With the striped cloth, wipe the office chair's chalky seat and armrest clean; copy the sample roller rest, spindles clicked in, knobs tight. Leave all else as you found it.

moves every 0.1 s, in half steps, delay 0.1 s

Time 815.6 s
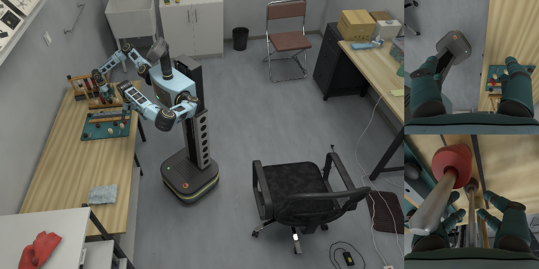C547 R298844679520598496520500598040t518472631i519528632m481523630r481478630e353759705 L382779550500600500400500492112t519566631i519434631m481434631r481566631e439740502

R502474500i500499500
R502446500
R504418500
R504394498
R504382498r500499501e521488510
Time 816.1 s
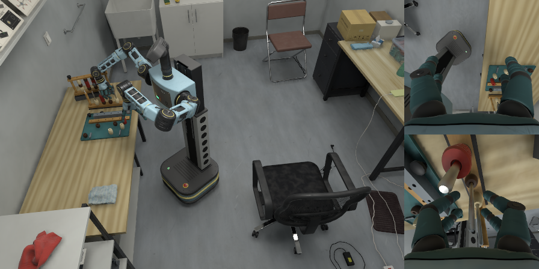C547 R298834679520598496520500598038t518473631i519528632m481526631r481474631e357756707 L382779550500600500400500492112t519566631i519434631m481434631r481566631e439740502

R513386483500496500500e519494510
R533406461500490502500m500501500r500499500
R552440434500484502500
R565478415502478504500
R572510406500476504500
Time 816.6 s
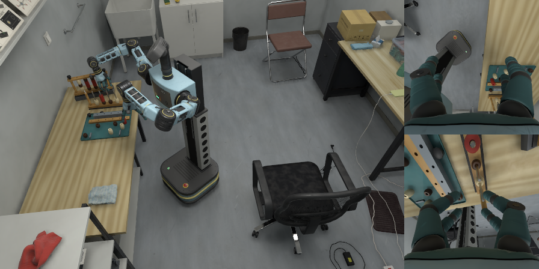C547 R304815671518598497513500599038t518473631i519527632m481527631r481473631e362754709 L382779550500600500400500492112t519566631i519434631m481434631r481566631e439740502

R572536404500474504500
R572550406498474504500
R572556406498474504500
R572558408498474506500
R572558408498474506500
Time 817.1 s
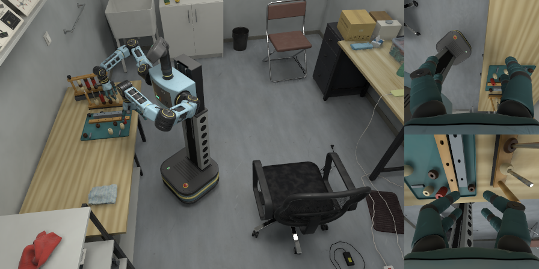C547 R320825649514599502492499600038t518473631i519527632m481527631r481473631e359755707 L382779550500600500400500492112t519566631i519434631m481434631r481566631e439740502

R572558408498476506500
R572558408498476506500
R563554415496478506500
R554544430496480504500
R538528453498486502500
